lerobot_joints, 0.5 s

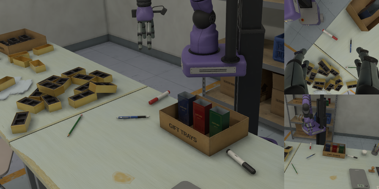R joints -49 15 10 96 -3 69 -31, 308 379 281, 0 0 -100, 0 100 0, 126, tips 18 -74 147, 18 74 147, -18 74 147, -18 -74 147. Torso joints 468. Camera 113 1872 763, 14 -89 -44, -99 -12 -8
{"j1.pos": -48.7, "j2.pos": 15.1, "j3.pos": 10.0, "j4.pos": 96.2, "j5.pos": -2.8, "j6.pos": 69.0, "j7.pos": -30.6, "grip.pos": 100, "thumb_x.pos": 18.4, "thumb_y.pos": -73.8, "thumb_z.pos": 146.7, "index_x.pos": 18.4, "index_y.pos": 73.6, "index_z.pos": 146.7, "middle_x.pos": -18.4, "middle_y.pos": 73.6, "middle_z.pos": 146.7, "ring_x.pos": -18.4, "ring_y.pos": -73.6, "ring_z.pos": 146.7, "t1.pos": 468.0}

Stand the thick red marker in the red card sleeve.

{"j1.pos": -49.7, "j2.pos": 16.5, "j3.pos": 9.3, "j4.pos": 97.7, "j5.pos": -2.9, "j6.pos": 66.1, "j7.pos": -25.0, "grip.pos": 86, "thumb_x.pos": 18.4, "thumb_y.pos": -61.6, "thumb_z.pos": 146.8, "index_x.pos": 18.4, "index_y.pos": 61.9, "index_z.pos": 146.8, "middle_x.pos": -18.4, "middle_y.pos": 61.9, "middle_z.pos": 146.8, "ring_x.pos": -18.4, "ring_y.pos": -61.9, "ring_z.pos": 146.8, "t1.pos": 468.0}
